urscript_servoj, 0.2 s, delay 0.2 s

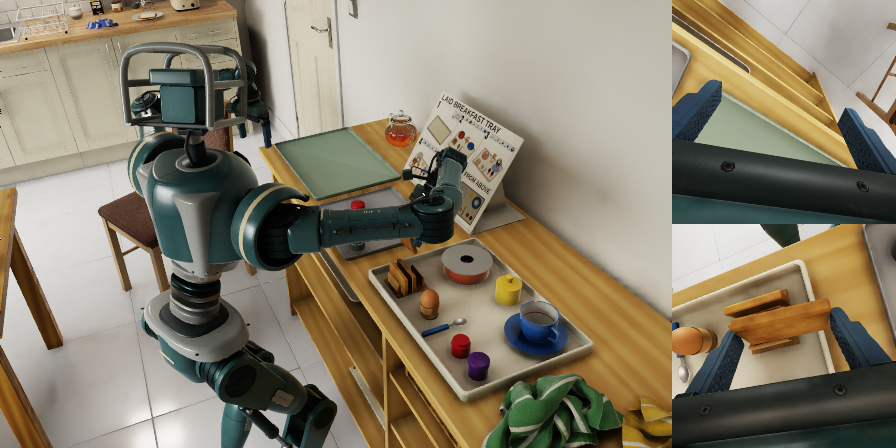R joints 92 48 -96 80 -60 109 -115, 417 -273 122, -57 16 -81, 44 89 -13, 81. L joints 103 67 -85 106 100 -105 41, 419 332 214, 0 0 -100, -1 100 0, 110. Torso joints 383. Base. Camera -560 -1049 976, 57 61 -55, 70 -71 -6
servoj([1.6046, 0.8437, -1.6811, 1.4003, -1.0518, 1.9092, -2.0145]) # right
rq_move(66) # right
servoj([1.7986, 1.1629, -1.4806, 1.8427, 1.7470, -1.8308, 0.7187]) # left
rq_move(0) # left
set_torso([0.383])
set_base([0.000, 0.000, 0.0000])

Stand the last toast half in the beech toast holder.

servoj([1.5882, 0.9220, -1.7540, 1.2935, -0.9049, 1.9879, -2.2832]) # right
rq_move(69) # right
servoj([1.7912, 1.1597, -1.4632, 1.8385, 1.7466, -1.8415, 0.7194]) # left
set_torso([0.380])
set_base([0.000, 0.000, 0.0001])
